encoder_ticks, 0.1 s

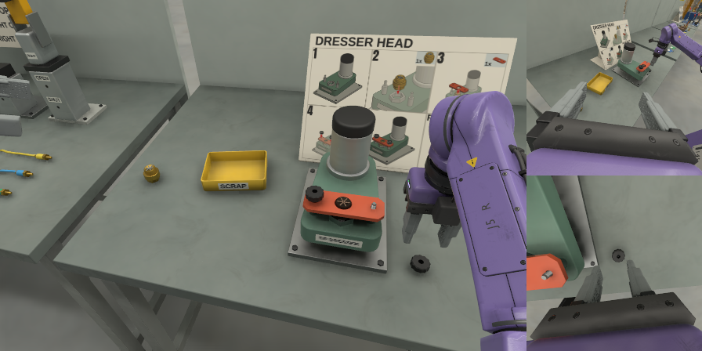R joints -38 96 -126 88 45 134 -45, 440 -543 944, 1 0 -100, -4 -100 0, 45. L joints 144 67 77 125 112 46 -11, 427 70 1171, 48 -79 -38, -87 -50 -5, 94. Torso joints 609. Base. Camera 71 -366 1391, 73 16 -67, 16 -98 -7
1620,3140,612,3053,2555,3576,1541,45,3684,2805,2920,3469,3326,2574,1926,94,609,0,0,2048

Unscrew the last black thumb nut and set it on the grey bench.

1639,3185,641,3023,2515,3669,1826,45,3684,2805,2920,3469,3326,2575,1925,94,609,0,0,2048
